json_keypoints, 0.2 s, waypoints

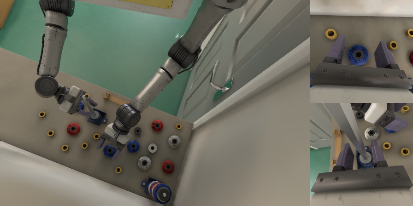R 243 -127 116, 22 86 -47, 97 -25 0, 39. L 388 -38 56, 75 -37 -55, -45 -89 0, 66. Base. Camera 459 55 841, -36 9 -93, -9 99 13
{"right": {"points": [216.3, -229.4, 172.8, 213.8, -119.4, 116.5, 271.4, -134.2, 116.4]}, "left": {"points": [297.8, 7.0, 121.0, 368.6, -76.5, 55.7, 407.0, 0.5, 55.6]}, "base": [0.0, 0.0, 0.000]}

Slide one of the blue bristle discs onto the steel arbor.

{"right": {"points": [215.0, -235.5, 174.8, 212.5, -125.5, 118.5, 270.1, -140.3, 118.4]}, "left": {"points": [296.8, 7.3, 116.6, 367.6, -76.2, 51.2, 406.0, 0.8, 51.1]}, "base": [0.1, 0.0, 0.000]}
